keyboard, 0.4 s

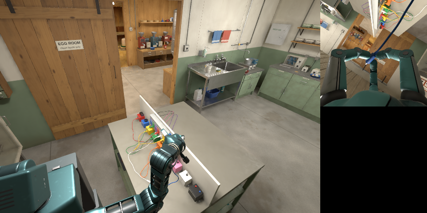R 62 550 538, -11 47 88, -98 11 -18, 14, tips 0 -17 136, 13 7 136, -13 7 136. Base. Camera 1943, 2 56 83, 100 -3 0

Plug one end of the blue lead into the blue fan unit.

> d11 r94 s19 i12 e5 j5 x14 middle 1 -1 -1
